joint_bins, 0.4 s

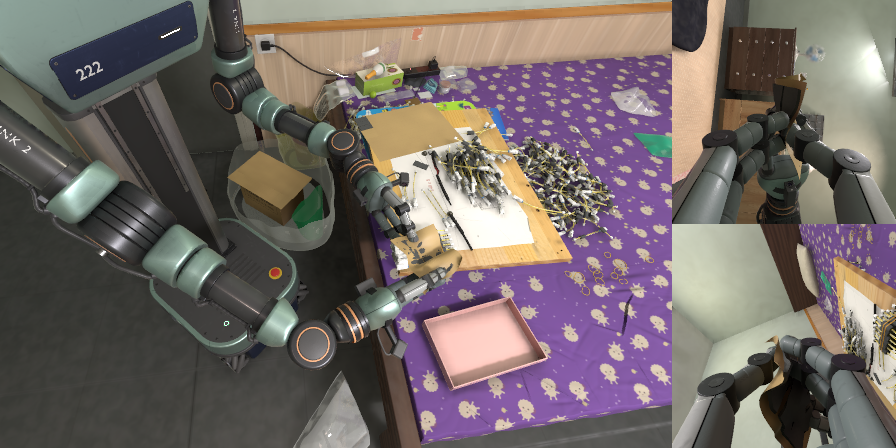R joints 33 -11 41 90 -59 91, 650 90 863, 39 92 0, -31 13 -94, 0, tips 0 -8 147, 12 5 147, -12 5 148. L joints -10 -3 101 73 -24 103, 577 132 864, 92 -39 -8, 7 -3 100, 0, tips 0 6 146, 12 -4 146, -12 -3 148. Torso joints 679. Camera 683 -233 1390, -35 47 -81, 79 61 1

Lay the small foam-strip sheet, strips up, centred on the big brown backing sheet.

128 128 127 128 128 128 0 128 129 128 128 128 127 128 128 128 130 127 126 127 128 128 11 128 145 133 128 113 131 128 111 132 128
